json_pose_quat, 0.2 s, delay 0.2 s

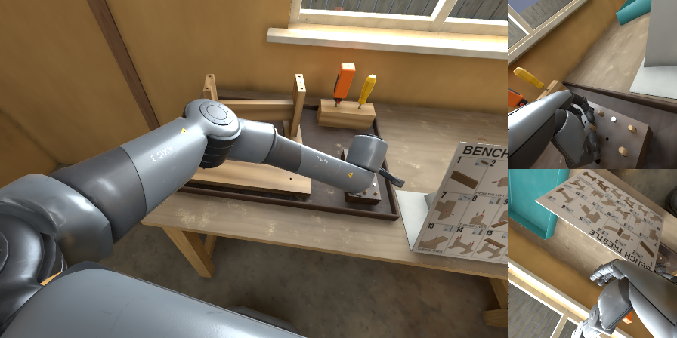R 629 -441 1249, 100 3 1, 1 1 -100, 91, tips 17 -7 123, 28 100 125, 6 101 124, -17 100 121. L 606 -175 881, 1 1 -100, -93 37 -1, 7, tips 17 -30 107, 25 -63 109, 6 -44 75, -13 -40 67. Base. Camera 121 21 1465, 57 17 -80, 29 -96 0
{"right": {"position": [0.629, -0.441, 1.249], "rotation": [0.510, -0.504, 0.492, -0.493], "gripper": 0.091, "thumb": [0.017, -0.007, 0.123], "index": [0.028, 0.100, 0.125], "middle": [0.006, 0.101, 0.124], "ring": [-0.017, 0.100, 0.121]}, "left": {"position": [0.606, -0.175, 0.881], "rotation": [0.005, -0.561, 0.828, 0.000], "gripper": 0.007, "thumb": [0.017, -0.030, 0.107], "index": [0.025, -0.063, 0.109], "middle": [0.006, -0.044, 0.075], "ring": [-0.013, -0.040, 0.067]}, "base": [0.000, 0.000, 0.000]}

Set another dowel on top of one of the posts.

{"right": {"position": [0.629, -0.441, 1.248], "index": [0.029, 0.100, 0.125], "ring": [-0.018, 0.100, 0.121]}, "left": {"gripper": 0.000, "thumb": [0.017, -0.036, 0.107], "index": [0.025, -0.054, 0.109], "ring": [-0.013, -0.041, 0.067]}}
